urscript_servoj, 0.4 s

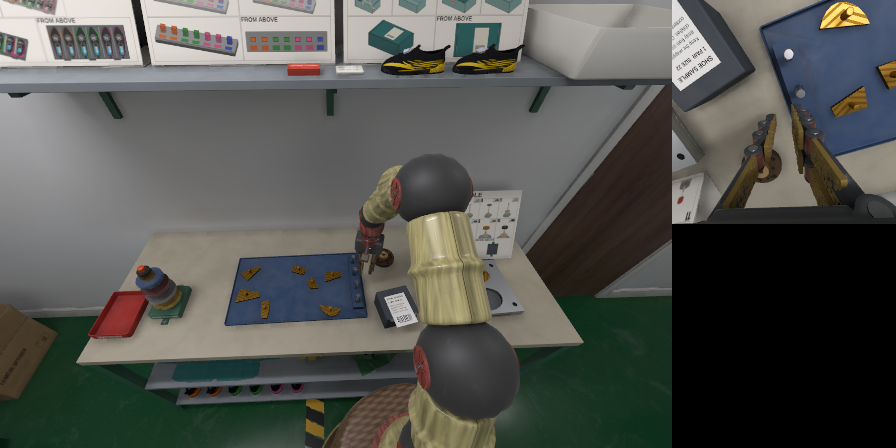R joints 12 20 31 92 0 36 19, 576 -115 116, -1 0 -100, 51 86 0, 21. Torso joints 257. Base. Camera 55 166 950, 67 -21 -72, -30 -95 0
servoj([0.2087, 0.3533, 0.5427, 1.6133, 0.0012, 0.6366, 0.3271])
rq_move(215)
set_torso([0.257])
set_base([0.000, 0.000, 0.0000])

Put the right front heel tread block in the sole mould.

servoj([0.0730, 0.4605, 0.5256, 1.5048, 0.0042, 0.6480, 0.3198])
